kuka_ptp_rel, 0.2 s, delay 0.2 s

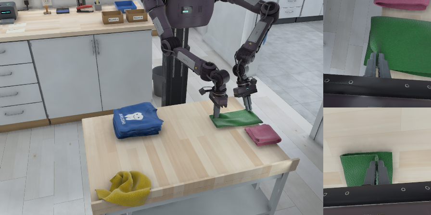R joints 36 -12 -19 50 -6 -86 -62, 596 -12 831, 3 0 -100, -100 -1 -3, 4. L joints 81 28 -119 83 -46 -31 -36, 584 180 830, 46 14 -88, 7 -99 -12, 5. Torso joints 803. Base. Camera 1703 -623 1713, -79 23 -56, 27 96 2

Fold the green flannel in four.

R: PTP_REL {A1 -1.16, A2 0.41, A3 -0.73, A4 2.06, A5 0.06, A6 -0.21, A7 0.35}
R: GRIP(44.0)
L: PTP_REL {A1 0.12, A2 0.46, A3 -0.22, A4 0.45, A5 0.44, A6 -0.48, A7 -0.16}
L: GRIP(44.7)
